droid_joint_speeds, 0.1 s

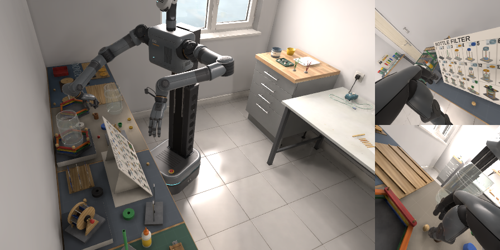R joints 45 43 -52 61 89 -108 -144, 504 -328 70, -5 1 -100, -96 26 5, 28, tips 17 25 124, 26 69 125, 6 69 124, -13 40 66. L joints 50 91 -55 111 -122 67 -108, 544 341 271, 0 1 -100, -87 -50 0, 96, tips 17 13 122, 29 -106 123, 6 -107 125, -18 -107 121. Torso joints 770. Base. Camera 1332 1135 1143, -64 -47 -61, -63 78 6

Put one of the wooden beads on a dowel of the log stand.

[0.04, -0.23, -0.09, -0.39, -0.12, 0.12, -0.20, 0.71, 0.000, 0.000, 0.000, 0.000, 0.000, 0.000, 0.000, 0.000, 0.000, 0.000, 0.000, 0.000, 0.00, 0.00, 0.00, 0.00, 0.00, 0.00, 0.00, 0.00, 0.000, 0.000, 0.000, 0.000, 0.000, 0.000, 0.000, 0.000, 0.000, 0.000, 0.000, 0.000, 0.000, 0.000, 0.000, 0.00]
